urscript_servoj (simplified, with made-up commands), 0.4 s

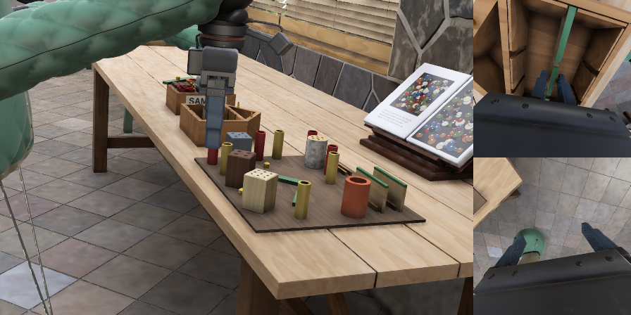R joints 102 77 -80 108 -80 110 -147, 639 -539 1077, 0 0 -100, 0 -100 0, 110. L joints 116 79 -121 122 91 -83 -29, 605 465 848, 0 0 -100, -94 -34 0, 21. Torso joints 526. Camera 660 -1409 1310, 2 95 -30, 100 1 9
right: servoj([1.7781, 1.3509, -1.3910, 1.8920, -1.4034, 1.9139, -2.5674])
right: rq_move(0)
left: servoj([2.0272, 1.3705, -2.1100, 2.1207, 1.5957, -1.4424, -0.5013])
left: rq_move(206)
set_torso([0.526])

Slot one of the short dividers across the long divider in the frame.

left: servoj([2.0540, 1.3631, -2.0650, 2.1169, 1.6394, -1.4992, -0.4989])
